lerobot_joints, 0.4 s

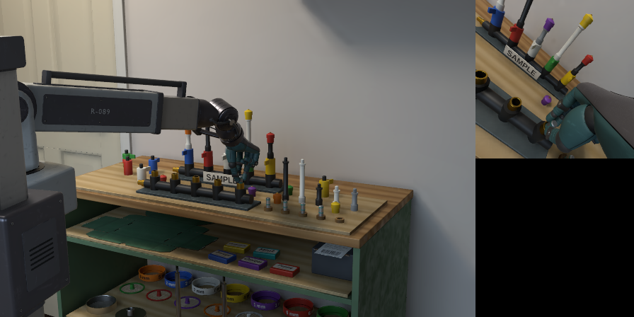R joints 30 82 91 19 -46 -29, 659 -286 933, 4 0 -100, 98 -17 4, 5, tips 15 37 122, 23 56 122, 6 59 123, -8 29 64, -17 31 57. Torso joints 711. Base. Camera -946 -863 1384, 92 33 -23, 34 -94 -1
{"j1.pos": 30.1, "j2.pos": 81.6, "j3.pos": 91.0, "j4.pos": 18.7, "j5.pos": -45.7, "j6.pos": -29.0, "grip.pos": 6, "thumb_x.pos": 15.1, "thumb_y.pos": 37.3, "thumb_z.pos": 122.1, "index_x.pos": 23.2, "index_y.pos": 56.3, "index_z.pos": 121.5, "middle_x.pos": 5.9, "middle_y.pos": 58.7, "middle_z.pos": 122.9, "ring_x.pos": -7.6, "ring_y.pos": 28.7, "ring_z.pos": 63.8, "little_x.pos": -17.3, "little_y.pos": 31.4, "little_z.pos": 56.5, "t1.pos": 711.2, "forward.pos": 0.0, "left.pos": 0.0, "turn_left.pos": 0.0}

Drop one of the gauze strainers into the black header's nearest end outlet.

{"j1.pos": 30.0, "j2.pos": 82.2, "j3.pos": 89.5, "j4.pos": 18.4, "j5.pos": -46.2, "j6.pos": -28.7, "grip.pos": 10, "thumb_x.pos": 15.0, "thumb_y.pos": 36.0, "thumb_z.pos": 121.7, "index_x.pos": 23.3, "index_y.pos": 58.6, "index_z.pos": 122.2, "middle_x.pos": 6.0, "middle_y.pos": 60.6, "middle_z.pos": 122.7, "ring_x.pos": -7.6, "ring_y.pos": 28.7, "ring_z.pos": 63.9, "little_x.pos": -16.8, "little_y.pos": 31.5, "little_z.pos": 57.1, "t1.pos": 711.2, "forward.pos": 0.0, "left.pos": 0.0, "turn_left.pos": 0.0}
